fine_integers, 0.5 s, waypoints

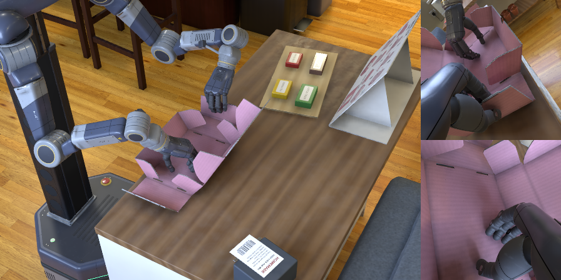R 532 -100 17, 0 -1 -100, 66 75 0, 39, tips 15 20 124, 21 74 125, 4 75 125, -12 75 122, -28 77 109. L 516 141 62, 1 -9 -100, -1 100 -9, 0, tips 15 -37 125, 19 -49 125, 4 -50 123, -12 -51 122, -28 -51 110. Base. Camera 1286 -1171 1320, -38 63 -68, 87 48 -4
53169,-9984,1720,11114,29314,-69,3912,1483,1996,12407,2108,7363,12495,440,7452,12504,-1244,7478,12199,-2751,7719,10911,51570,14124,6166,-204,31316,-1421,0,1450,-3683,12463,1856,-4864,12494,429,-5044,12319,-1207,-5074,12153,-2811,-5128,10956,0,0,0

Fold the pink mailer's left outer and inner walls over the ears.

52801,-10187,183,11162,29463,-319,4276,1783,1592,12495,2094,7250,12521,458,7413,12518,-1245,7461,12196,-2713,7719,10911,51740,14975,4724,-293,31242,-2259,0,1872,-6722,11091,1965,-3527,11861,443,-4847,12199,-1160,-4775,12035,-2662,-4909,10875,5,2,1
